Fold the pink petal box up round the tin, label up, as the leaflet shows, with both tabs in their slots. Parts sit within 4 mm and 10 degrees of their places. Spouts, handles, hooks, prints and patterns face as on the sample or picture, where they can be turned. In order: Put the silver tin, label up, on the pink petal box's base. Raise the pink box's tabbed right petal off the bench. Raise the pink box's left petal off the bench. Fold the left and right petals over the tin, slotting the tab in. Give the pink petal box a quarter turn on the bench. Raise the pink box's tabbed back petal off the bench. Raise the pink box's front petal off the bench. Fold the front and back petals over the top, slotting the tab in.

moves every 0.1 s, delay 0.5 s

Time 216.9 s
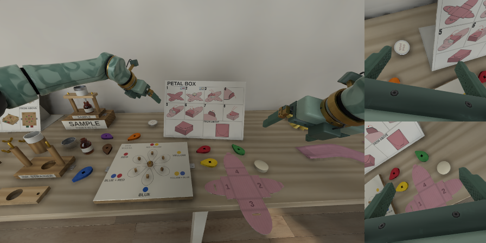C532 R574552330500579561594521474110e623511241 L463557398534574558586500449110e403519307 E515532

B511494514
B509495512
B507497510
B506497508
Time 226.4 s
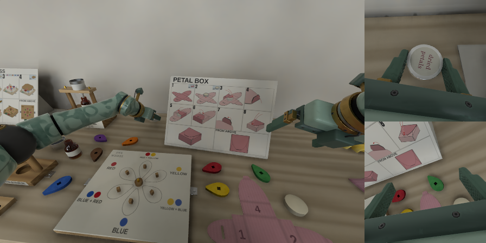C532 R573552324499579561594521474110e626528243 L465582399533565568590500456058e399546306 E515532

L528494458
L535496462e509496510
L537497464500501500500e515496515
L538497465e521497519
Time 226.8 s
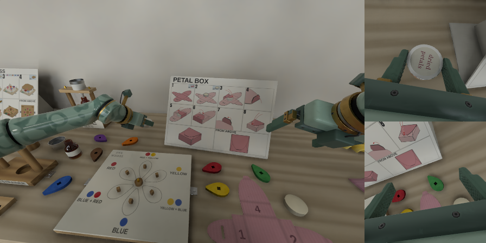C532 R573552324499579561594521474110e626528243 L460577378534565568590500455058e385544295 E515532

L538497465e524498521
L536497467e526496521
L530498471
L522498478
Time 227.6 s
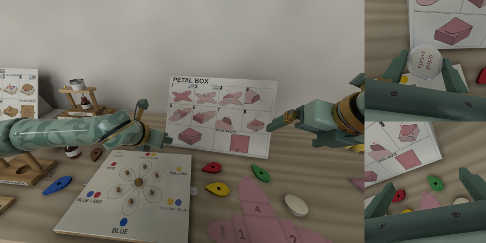C532 R573552324499579561594521474110e626528243 L485574345534566567589500455058e394541303 E515532

hold
hold
B496497501
B490492503
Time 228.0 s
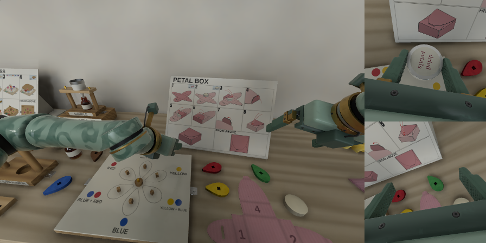C532 R573552324499579561594521474110e626528243 L492573339534566567589500455058e400539307 E515532

B483486506
B477481509
B471476511
B466472513
B460467514
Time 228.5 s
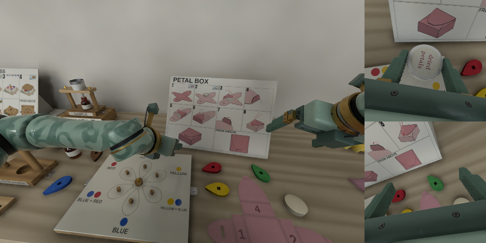C532 R573552324499579561594521474110e626528242 L492574339534566567589500454058e401539307 E515532

B457464515
B455462516
B453461518
B452461518
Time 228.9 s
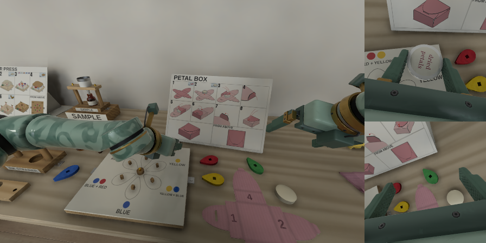C532 R573552324499579561594521474110e626528243 L492574339534566567589500454058e400539307 E515532

B452461517
B454461516
B457463516
B460467515
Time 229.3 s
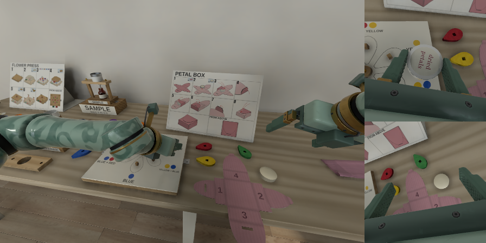C532 R573552324499579561594521474110e626528243 L492574339534566567589500454058e400539307 E515532

B464471513
B470475511
B476480509
B481485507
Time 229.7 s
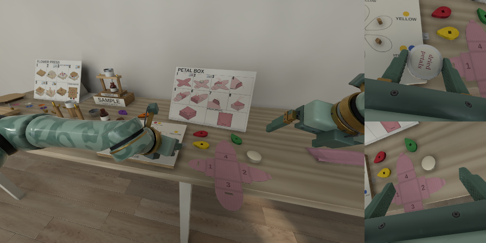C532 R573552324499579561594521474110e626528243 L492574339534566567589500454058e400539307 E515532

B488490504
hold
hold
hold
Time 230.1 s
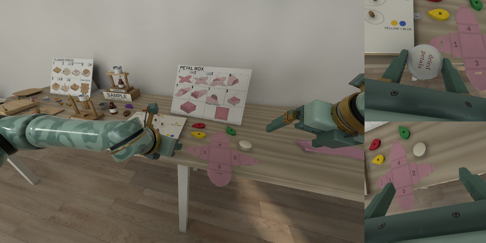C532 R573552324499579561594521474110e626528243 L492573339534566567589500454058e400539308 E515532

hold
hold
hold
hold
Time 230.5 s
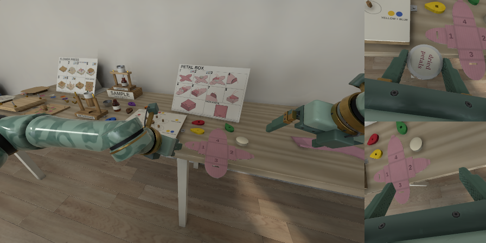C532 R573552324499579562594521474110e625528243 L492573339534566567589500454058e400539308 E515532

E492508
E471529
E446553
E435565
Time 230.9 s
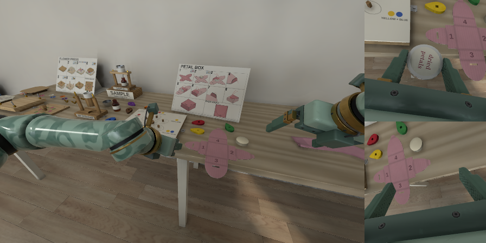C532 R573552324499579561594521474110e626528243 L492574339534566567589500454058e400539307 E515532

E445554
hold
hold
hold
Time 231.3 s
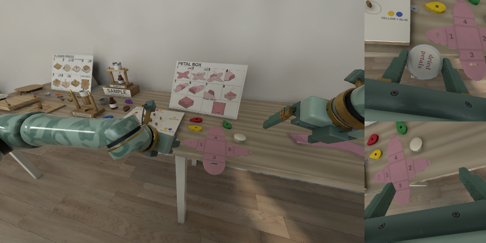C534 R569551327497579561595521477110e625528248 L488573339532566568591500458058e398539304 E513534

hold
hold
hold
R500500499500500500460
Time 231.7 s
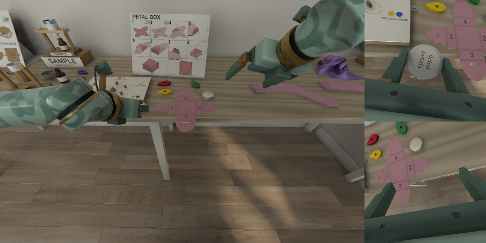C547 R545547343483579559598521500110e617523280 L463569337515566574598500480058e383534281 E500547

R499506499500500500460 L503503501e503494503
R498514498500500499460 L507508504e508486507
R496527496500500498462 L516512511500499500500e516477515
R494538495500500497500 L524513516500498500500e528474523
R493544494500500496500 L531509522500496500500e539482529
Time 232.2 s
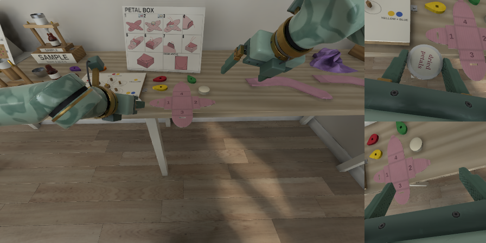C548 R543547344482579559598521502110e617523282 L461568336514566574598500482058e382534280 E499548

R493543494500500496500 L537504526500494500500e546492531
R495531496 L540500526500493499500e551492528
R497519497500500499500 L541498526501493499500e553482522
R498509498 L540497526501494500500e557477517
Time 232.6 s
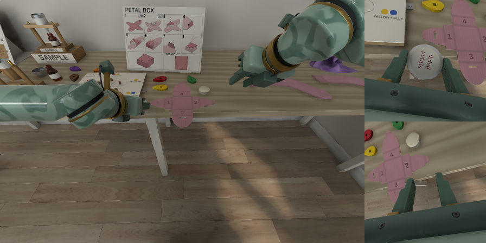C548 R542555343484579559598519502034e617526283 L466573340513566574598500483058e386529283 E499548

L538499526501494500500e554482512
R500499499 L532504521500495499500e545492508
L525508515500497499500e534499505
L517514510
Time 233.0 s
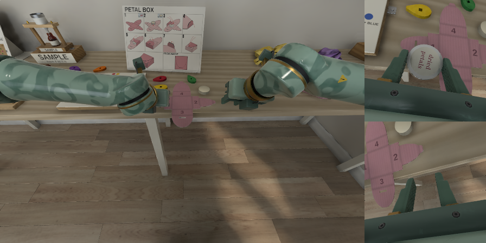C548 R539571341487580559599515502034e615532285 L481575350506566575600500492058e405523295 E499548

L512518508
L508516505500500500500
L505512502
L502506501
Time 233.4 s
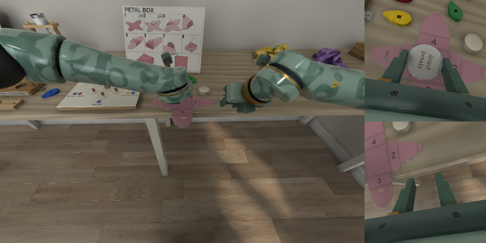C548 R539573341488580558599514502034e614533285 L496576361500566575600500500058e428516301 E499548

hold
hold
hold
L500503500
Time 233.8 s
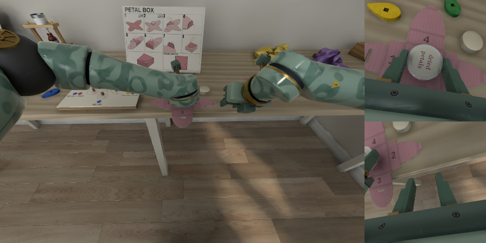C548 R539573341488580558599514502034e615533285 L501583364499566575600500501058e436520303 E499548

L499508501
L498510501
L498509501
L499505500
hold
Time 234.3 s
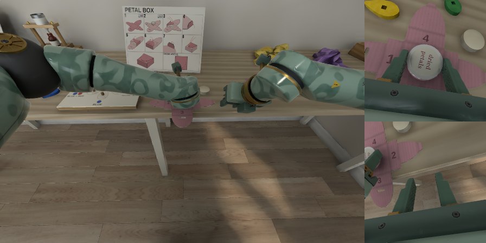C548 R539573341487580558599514502034e615533285 L501584365500566575600500501058e436522303 E499548

hold
hold
L500499499500500500519
hold
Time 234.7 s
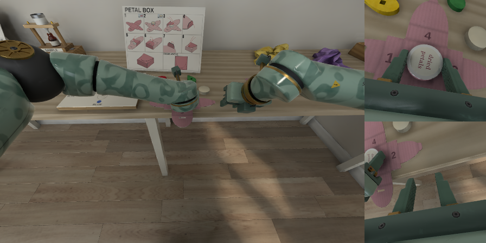C548 R539573341487580558599514502034e615533285 L501588365500566575600500501058e436524304 E499548

hold
hold
hold
hold
R499501505 L499494500500500500524
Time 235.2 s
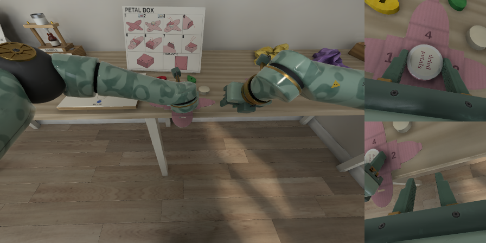C548 R539573341487580558599514502034e615533285 L501589365500566575600500501058e437525304 E499548

R498504511499499500500 L500489498
R495508521497499500500 L500487489501500500500
R494511529496499500500 L501488478
R492512534495499501500 L501495471501500500500e503479496
R492513536495499501500 L501503469501500500500e507480496
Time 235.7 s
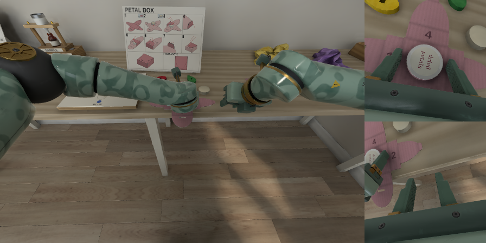C548 R539573341487580558599514502034e615533285 L501589365500566575600500501090e437525304 E499548

R493513535495499501500 L501509479501500500500
R493512532496499501500 L500511491
R494509525497500500500 L500508498
R497505515 L500502499
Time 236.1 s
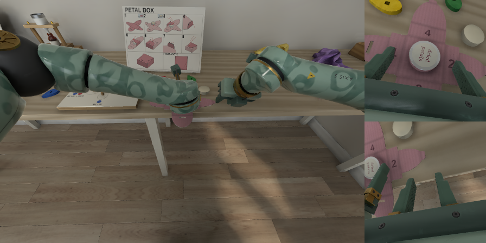C548 R537577352487583554599514502034e611535289 L501584359500565576600500501101e435521303 E499548

R499501506500500500500
R500500502
hold
hold
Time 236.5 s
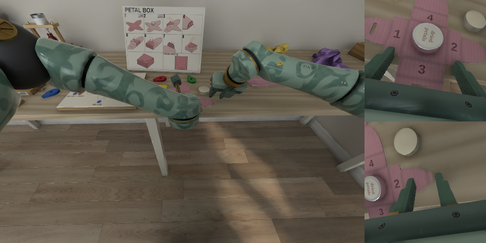C548 R533583366485587547599516502034e601538295 L501588352500564577600500500101e437517302 E499548

L500502499
R500499499 L500506499
L499507499
L499505500
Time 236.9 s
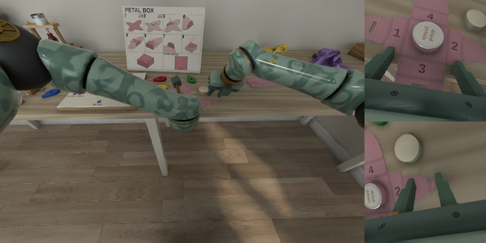C548 R533584369485587547599515502034e598539297 L501588352500564577600500501101e438517303 E499548

hold
hold
hold
hold
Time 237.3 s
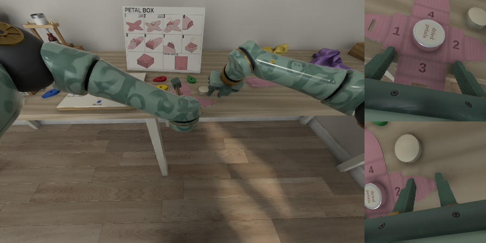C548 R533584369485587547599515502034e598539297 L501590352500564576600500501101e438518303 E499548

L500501496
L500500492
L500500490
L500501490
L500502493
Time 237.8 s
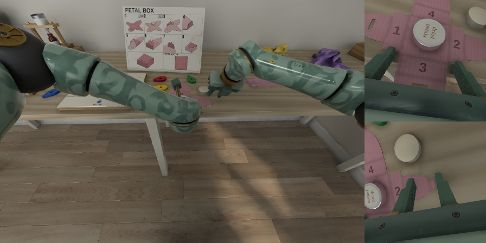C548 R533584369485587547599515502034e598539297 L501590352500564577600500501101e438519303 E499548

L500502497
hold
hold
hold
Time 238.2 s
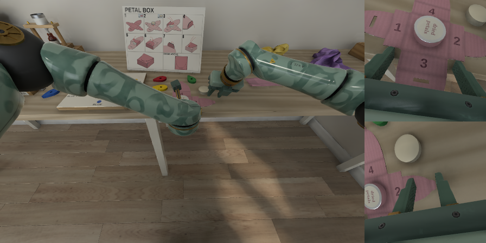C548 R533584369485587547599515502034e598539297 L501590349500564577600500500101e438518303 E499548

L500499499500500500475
hold
hold
hold
hold
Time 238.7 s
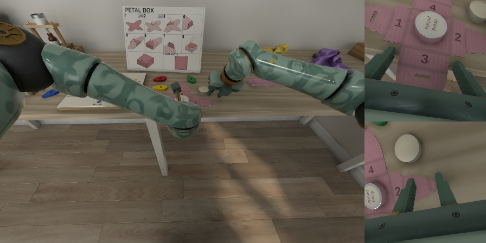C548 R533584369485587547599515502034e598539297 L501591348500564577600500501101e438518303 E499548

hold
R500506499499500502500 L500499499500500498500
R500512498497500503500 L500498500500500497500
R500512498 L500497500500500496500
R499509498498499501500 L500497500501500496500
R498505499499499501500 L500498499501500497500
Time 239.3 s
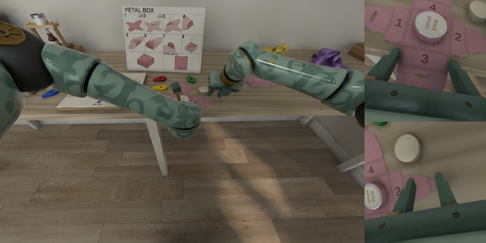C548 R533584369485587547599515502034e598539297 L501591348500564576600500501084e438518303 E499548

R497503499
R495501499500501499500
R494502499500500497500
R493502499500500493500 L499499500
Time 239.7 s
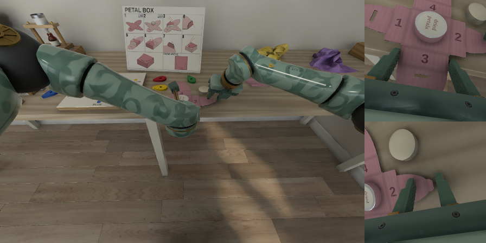C548 R533588368483588544598518502034e598541297 L501590348503564576600495501084e436519303 E499548

R493503499500500489500
R493503499500500486500
R494501499500499486500
R494500498500499488500
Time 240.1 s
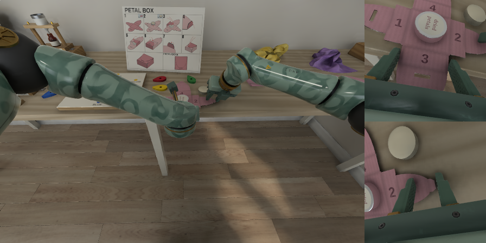C548 R532589369484589544598517502035e597542297 L501590348504564577600493501084e435519303 E499548

R494500498500500492500
R493501498499500496500
R492501498
R493501499499499505500
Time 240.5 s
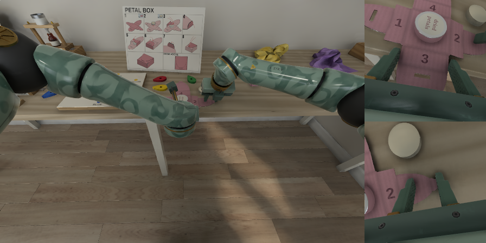C548 R530590369500590544600500501035e591538301 L500590348503564577600494501084e435519303 E499548

R493502499500500510500
R496503499500500512500
R498503499500500510500
R499503499500500506500
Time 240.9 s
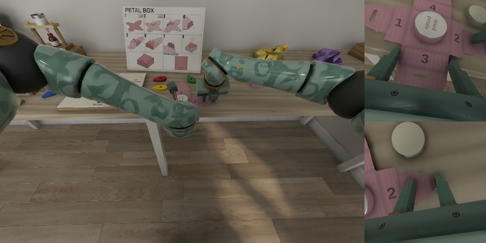C548 R528589369509589544599489501033e584534303 L500590348503564577600494501084e435519303 E499548

hold
hold
hold
R500501499499500502500
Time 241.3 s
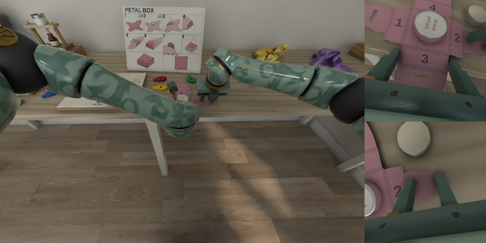C548 R526590368498590544600502502035e587537302 L500590348503564577600494501084e435519303 E499548

R502497499499500504500
R505495499499500508500
R508495500500500511500
R508498500500500512500
R505501500500500510500
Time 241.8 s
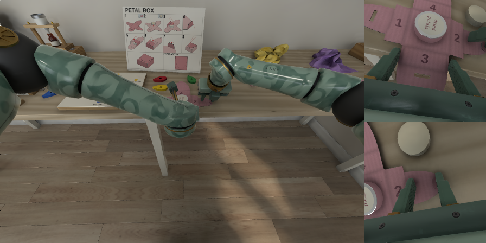C548 R526590369495589545600504502035e589539302 L500590348503564577600494501084e435519303 E499548

R501502500500500506500
R498502499
R495502499
R494501499
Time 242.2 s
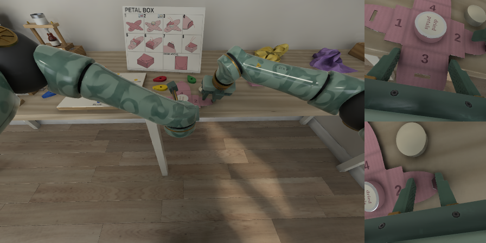C548 R528588368486589544599515502034e594541299 L501589348504564577600493501084e435519303 E499548

R494498499
R495493500
R497487500
R497483499
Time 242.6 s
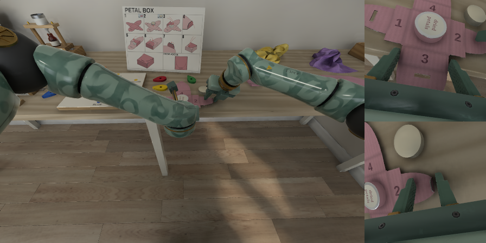C548 R529589369478587544597524502035e597544297 L500589348504564577600493501084e435519303 E499548

R494483499500500499500
R491484499500500498500 L500500499500501501500
R490493499500500497500 L501501499500501502500
R490503499500499496500 L501501499500501503500
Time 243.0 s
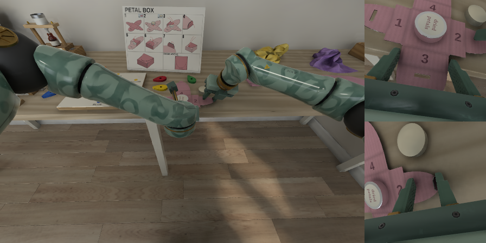C548 R528588368478587543597524502035e596543298 L500590348503564577600493501084e435519303 E499548

R490509497498499493500 L501501499500500503500
R489511495497500490500 L500501500500500503500
R490511494496500489500
R492512493496500489500 L500500499500500501500
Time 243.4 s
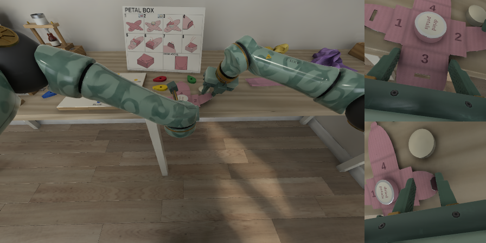C548 R526581368479588543597522501034e594539299 L500590348503564577600494501084e436519303 E499548

R493514493496499490500
R494514494497500492500
R497509496499500495500
hold
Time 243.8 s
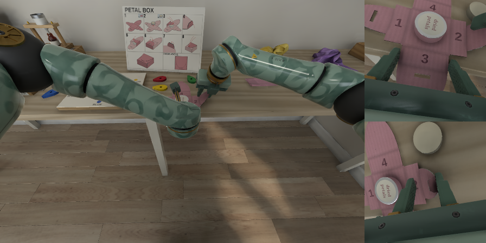C548 R521584367488590541599512502034e587537302 L500590348500564577600499501084e438518303 E499548

hold
hold
R500502499499500500466
R500501499
